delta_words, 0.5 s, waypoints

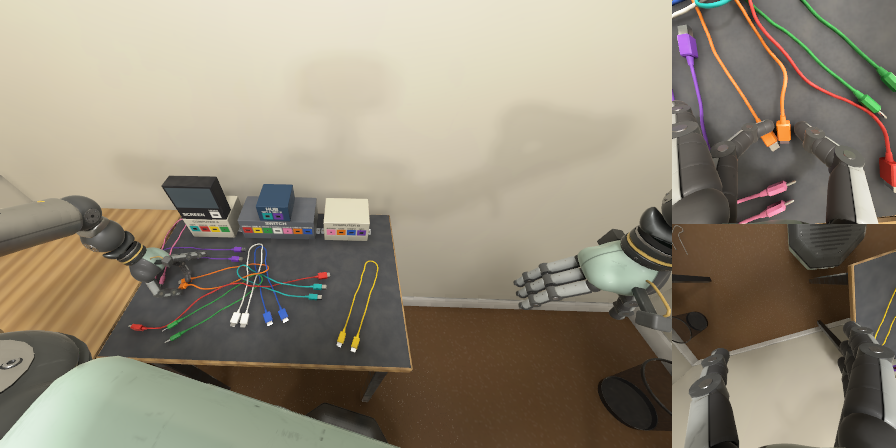R 414 424 196, 0 100 0, -97 0 26, 126, tips 0 -75 145, 23 74 147, 0 74 147, -23 74 147. L -453 673 364, 38 93 -3, -26 7 -96, 23, tips 0 21 145, 23 -101 131, 0 -19 146, -23 -101 131. Base. Camera 700, 0 75 67, 100 0 0

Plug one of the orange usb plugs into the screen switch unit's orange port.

R right 0i500500500m500500500r500500500 L right 1 down 1 close 9t500495500i500498498m500505500r500498498 B500500500
